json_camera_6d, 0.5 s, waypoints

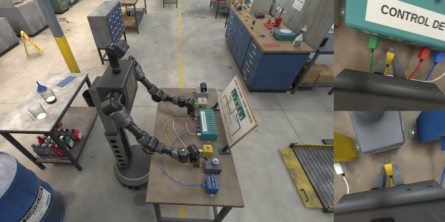R 239 421 1338, 28 68 67, -5 71 -70, 19. L 262 74 1678, 27 69 67, -5 71 -70, 19. Base. Camera 2163, -2 -70 -71
{"right": {"position": [0.239, 0.421, 1.338], "rotation": [0.958, -0.164, -0.236, -0.051, 0.711, -0.702], "gripper": 0.019}, "left": {"position": [0.262, 0.074, 1.678], "rotation": [0.960, -0.160, -0.228, -0.049, 0.708, -0.705], "gripper": 0.019}, "base": [0.000, 0.000, 0.000]}

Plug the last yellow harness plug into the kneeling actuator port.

{"right": {"position": [0.246, 0.421, 1.337], "rotation": [0.958, -0.164, -0.236, -0.051, 0.711, -0.701], "gripper": 0.000}, "left": {"position": [0.270, 0.074, 1.679], "rotation": [0.960, -0.162, -0.230, -0.049, 0.708, -0.704], "gripper": 0.000}, "base": [0.000, 0.000, 0.000]}
